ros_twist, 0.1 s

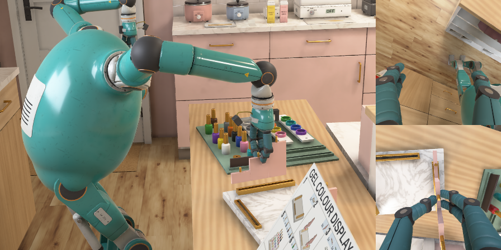R 299 -607 124, 2 4 -100, 15 99 4, 2, tips 0 -10 144, 12 9 146, -12 9 146. L 265 350 218, 0 0 -100, 0 -100 0, 126, tips 0 75 145, 12 -74 147, -12 -74 147. Base. Camera -465 -1842 750, 38 86 -34, 91 -42 -4

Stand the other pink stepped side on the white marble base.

right_twist: {linear: {x: 0.000, y: 0.002, z: -0.035}, angular: {x: 0.00, y: 0.00, z: 0.00}}
right_gripper: {position: 0.000}
right_thumb: {thumb_x: 0.000, thumb_y: 0.000, thumb_z: 0.000}
right_index: {index_x: 0.000, index_y: 0.000, index_z: 0.000}
right_middle: {middle_x: 0.000, middle_y: 0.000, middle_z: 0.000}
left_twist: {linear: {x: 0.000, y: 0.000, z: 0.000}, angular: {x: 0.00, y: 0.00, z: 0.00}}
left_gripper: {position: 0.126}
left_thumb: {thumb_x: 0.000, thumb_y: 0.000, thumb_z: 0.000}
left_index: {index_x: 0.000, index_y: 0.000, index_z: 0.000}
left_middle: {middle_x: 0.000, middle_y: 0.000, middle_z: 0.000}
cmd_vel: {linear: {x: 0.000, y: 0.000}, angular: {z: 0.00}}
